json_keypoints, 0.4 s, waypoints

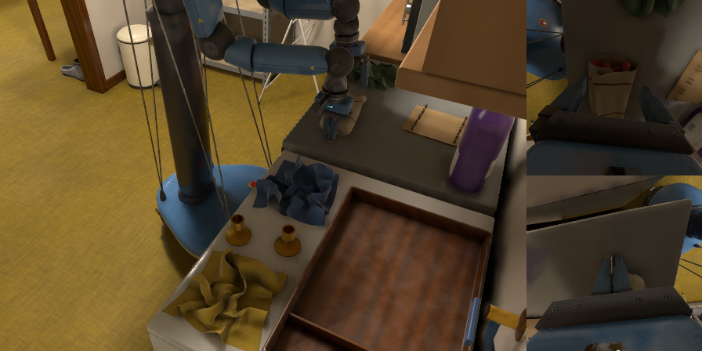R 478 -127 864, 1 0 -100, -100 1 -1, 7. L 458 69 927, 17 0 -99, 99 -1 17, 94. Base. Camera 757 -1108 1610, -33 66 -67, 89 45 0
{"right": {"points": [477.1, -128.0, 984.4, 491.4, -127.5, 864.5, 464.2, -127.2, 864.3]}, "left": {"points": [437.5, 69.7, 1045.6, 513.8, 68.6, 936.9, 401.7, 70.1, 917.7]}, "base": [0.0, 0.0, 0.000]}

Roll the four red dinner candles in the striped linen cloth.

{"right": {"points": [477.5, -127.8, 983.1, 490.0, -127.5, 863.1, 465.9, -127.2, 863.1]}, "left": {"points": [434.2, 66.7, 1043.9, 512.7, 66.4, 936.7, 400.8, 66.9, 915.3]}, "base": [0.0, 0.1, 0.000]}
